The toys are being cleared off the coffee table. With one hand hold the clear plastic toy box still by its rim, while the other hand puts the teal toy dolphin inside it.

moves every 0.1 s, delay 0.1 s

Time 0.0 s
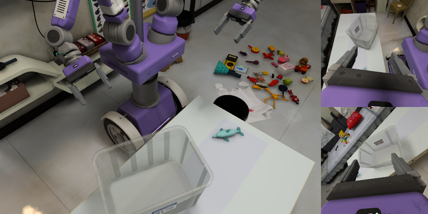C548 R452649396555558440416540462094e445566481 L570632463439558446441513580094e559575549

hold
R506502500500497500500
R516506501499493501500
R528512501498489502500
R538515502497486502500
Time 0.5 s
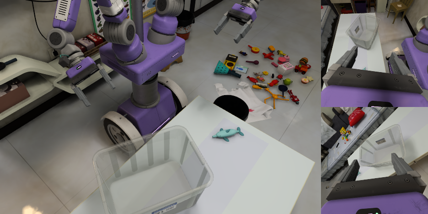C548 R458652396560558444420538454094e444566479 L570632463439558446441513580094e559575549

R544518502497484503500
R546519503496483503500
R548520503496483502500
R549521504496483503500
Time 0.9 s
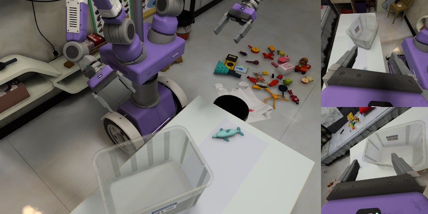C548 R478660397570558457433532433094e442569470 L570632463439558446441513580094e559575549

R549521505495484503500
R548521507495485502500
R547522508496485502500
R547522509496485502500
